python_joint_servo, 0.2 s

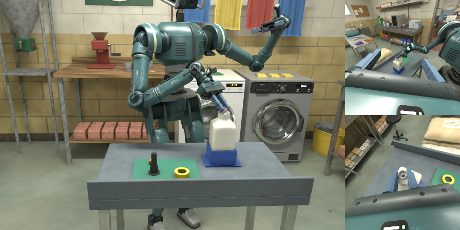R joints 28 23 -38 120 5 -84 -142, 525 -118 237, 79 8 -61, 11 -99 1, 23. L joints 27 56 22 112 -47 83 -47, 360 272 540, 22 -96 -14, -94 -17 -29, 110. Torso joints 467. Base. Camera 1321 -881 567, -79 52 -32, 54 84 1
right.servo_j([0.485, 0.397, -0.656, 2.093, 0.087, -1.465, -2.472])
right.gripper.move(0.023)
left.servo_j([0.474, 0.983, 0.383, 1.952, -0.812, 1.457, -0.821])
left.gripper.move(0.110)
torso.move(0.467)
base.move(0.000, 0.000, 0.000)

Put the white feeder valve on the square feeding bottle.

right.gripper.move(0.036)
